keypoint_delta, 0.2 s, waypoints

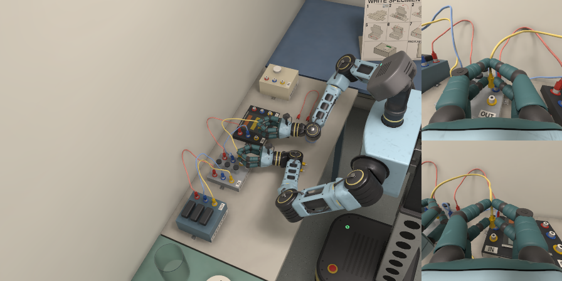R 13 1494 1276, -96 2 27, 27 0 96, 0, tips 19 -8 131, 19 7 131, -19 11 130, -19 -10 129. L -78 1514 1150, -98 -8 20, 20 0 98, 0, tips 19 2 131, 19 -7 132, -19 -12 130, -19 9 130. Base. Camera 1615, -10 77 63, 99 13 0

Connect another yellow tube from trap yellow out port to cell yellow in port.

R500500500t500531478i500456459m500460467r500539469 L501502501500500499500500499t500467474i500545458m500542466r500459464 B500500500
